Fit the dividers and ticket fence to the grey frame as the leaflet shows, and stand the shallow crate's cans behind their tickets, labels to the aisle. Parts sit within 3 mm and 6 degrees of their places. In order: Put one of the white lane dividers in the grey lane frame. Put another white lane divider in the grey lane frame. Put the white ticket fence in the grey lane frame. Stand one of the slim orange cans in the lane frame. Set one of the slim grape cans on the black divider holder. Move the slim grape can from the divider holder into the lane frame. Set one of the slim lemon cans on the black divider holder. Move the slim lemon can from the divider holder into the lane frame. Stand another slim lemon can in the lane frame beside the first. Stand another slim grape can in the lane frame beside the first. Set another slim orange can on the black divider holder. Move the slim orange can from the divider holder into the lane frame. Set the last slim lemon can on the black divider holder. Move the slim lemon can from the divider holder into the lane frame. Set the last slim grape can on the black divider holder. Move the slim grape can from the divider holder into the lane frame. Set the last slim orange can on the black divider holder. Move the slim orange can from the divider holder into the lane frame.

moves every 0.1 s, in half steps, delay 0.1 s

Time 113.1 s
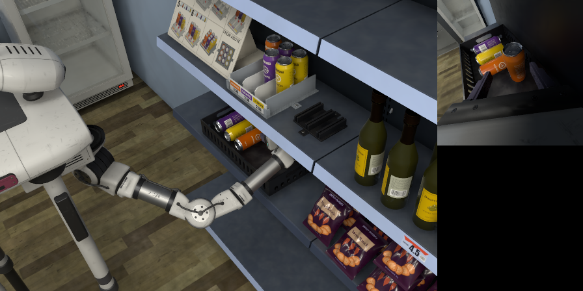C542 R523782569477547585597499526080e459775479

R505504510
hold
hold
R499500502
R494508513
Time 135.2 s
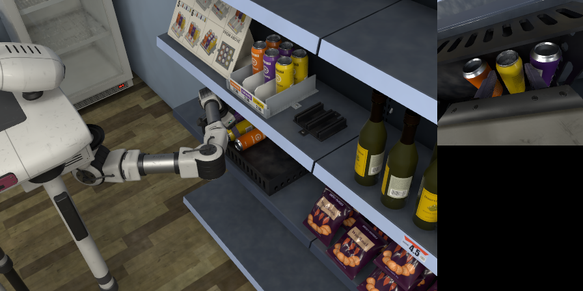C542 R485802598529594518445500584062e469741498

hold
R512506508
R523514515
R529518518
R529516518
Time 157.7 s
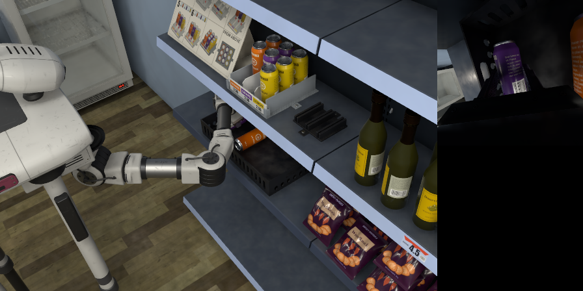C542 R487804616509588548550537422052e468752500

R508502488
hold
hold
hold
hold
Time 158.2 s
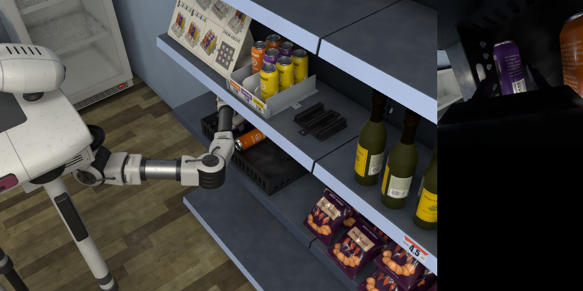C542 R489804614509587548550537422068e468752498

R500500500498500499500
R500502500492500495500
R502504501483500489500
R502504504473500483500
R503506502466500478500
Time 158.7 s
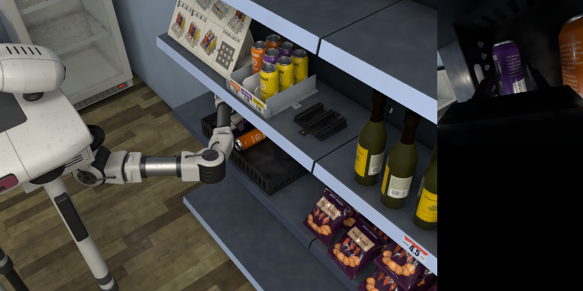C542 R489804614514591540552528419068e469750501

R503504502466500475500
R503504502468500477500
R503502502473500483500
R502502501482500488500
R500500500490500493500
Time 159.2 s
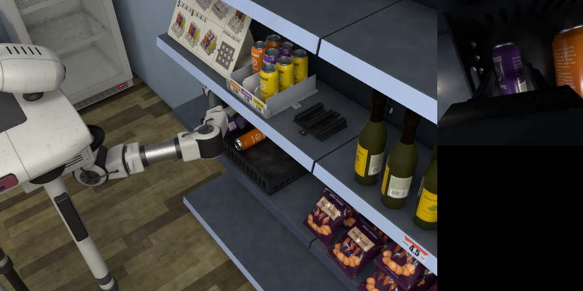C542 R490805615531594514554495416068e468739517

hold
R500500500
hold
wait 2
R501506498
R504512498500500500460
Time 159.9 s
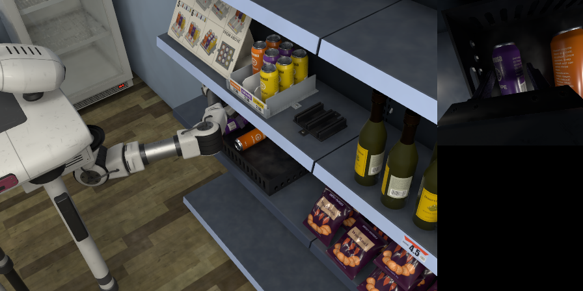C542 R490805615533594511554491416068e468738520

R503510499500500500460
R500504500500500500460
hold
hold
R500500500500500500460
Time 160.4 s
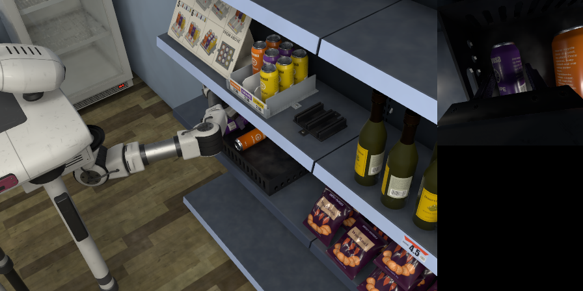C542 R490807615533594511554491416063e468739520

R500498500500500500490
R501488498501500498490
R499476497502500494490
R497468493508502484500
R495464490513502473500
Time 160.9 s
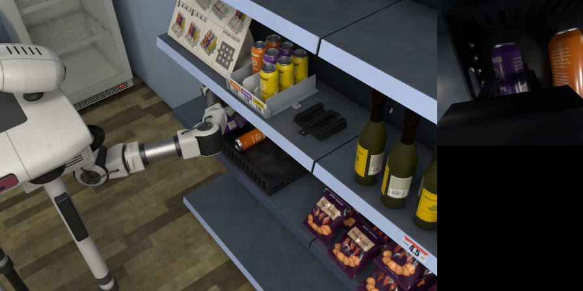C542 R490805614535593512554491416053e468737519

R494456484519502460500
R493442481523504453500
R489430476525504450500
R484420470524504451500e496458469
R475420465524504456500e495460475
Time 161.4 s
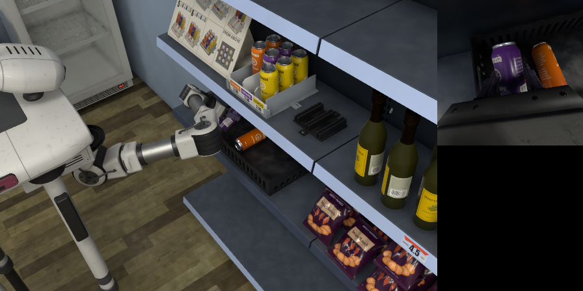C542 R488790609569567527546487412053e468729510

R471426460522504462500e495466475
R467436455517502470500
R463444450511502479500
R464450446508500488500
R470456443503498499500
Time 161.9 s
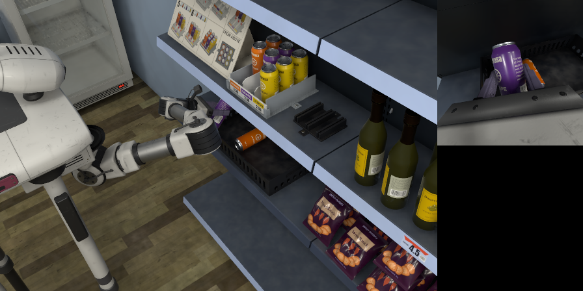C542 R479772597585540534541489410053e467720502

R482454436499496513500
R492452431494492524500
R502452420491486532500e448464352
R508454410492482538500e427476336
R511458398495480537500
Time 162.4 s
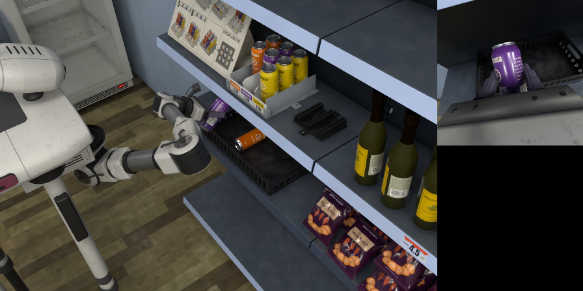C542 R476762581576553538548493413053e460712476

R510462389498478532500
R508464384504478524500
R507464383509480515500
R506460387513482506500
R507452393517486496500
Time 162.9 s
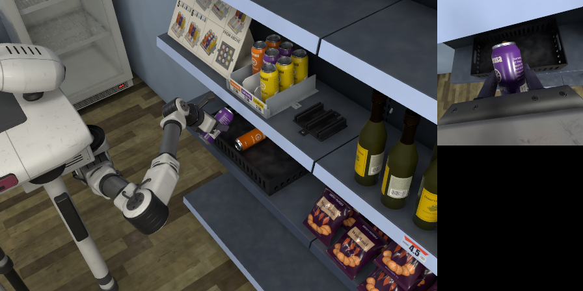C542 R477752549551570551565508424053e433718434

R514442397521490490500
R523434403524492485500
R534428410526494479500
R546422418526496474500
R558416425527496472500
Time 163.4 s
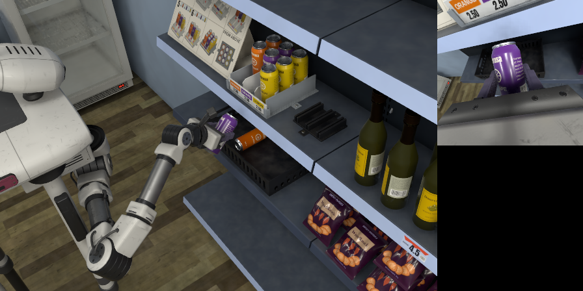C542 R482736524554551567572513432053e407742417

R567414429529496474500
R573414431530496472500
R577414433528496471500
R582416436528496471500
R585420438528496471500
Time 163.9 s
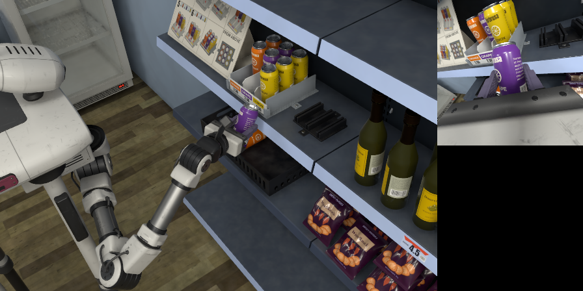C542 R501713505559518579579510439053e408760420

R587428442527496472500
R589436448526496474500
R590450456526496474500
R592464464524496475500
R587480473520496477500
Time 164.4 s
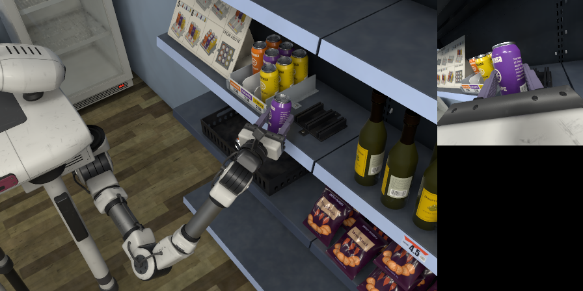C542 R524696491555483582583505445053e427769432

R579494482517496480500
R561508490513498487500
R542514498508500491500
R521508501
R506502502501500498500
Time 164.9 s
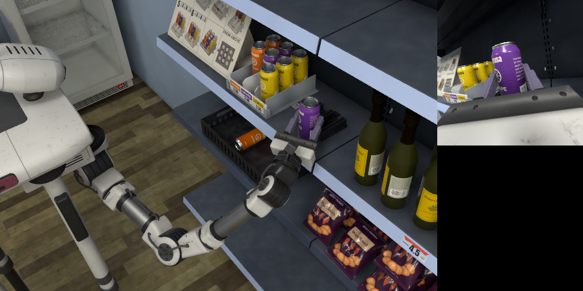C542 R541697487549466580585499447053e441772445

R500498500
hold
hold
R499508502501500498500
R497518501
R499520502
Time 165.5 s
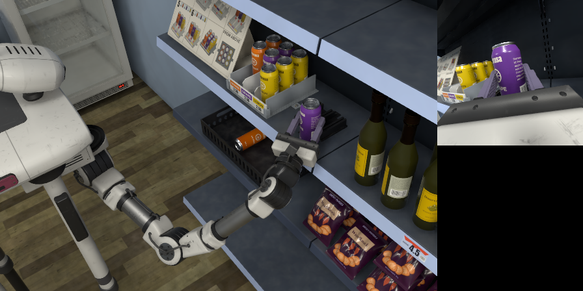C542 R541697487549466580585499447053e441773446

R500514500
R500508500
hold
R500502500
hold
R500500500
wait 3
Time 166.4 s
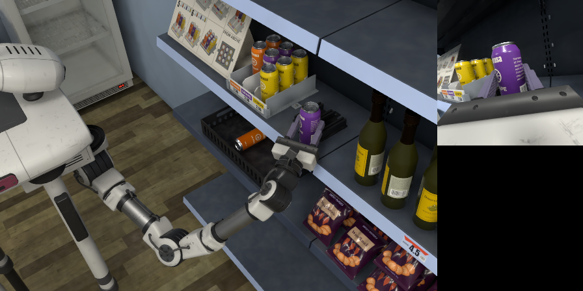C542 R541701487549466580585499448053e441775447

hold
hold
hold
hold
R500500500500500500531
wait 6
R494500491499504502500
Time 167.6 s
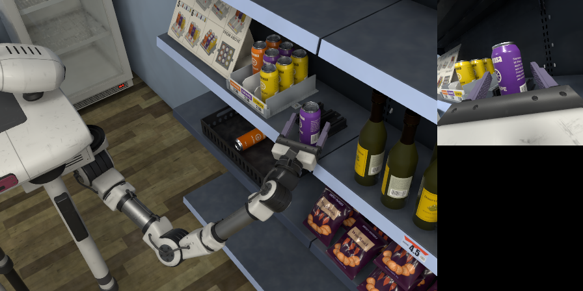C542 R541701487549466580585499448084e441775447

R483502475497508505500
R472502458493516510500
R467500452492524516500
R468498458490530520500
R474500471487532520500
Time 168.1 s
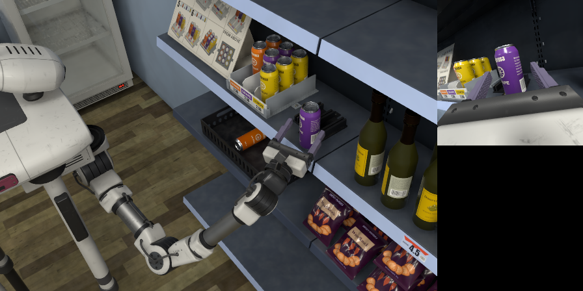C542 R536701480560473575578503438084e432776439

R481502485487532520500
R486500496490530520500
R491500503492526516500
R493502507493524515500
R496502509493524515500
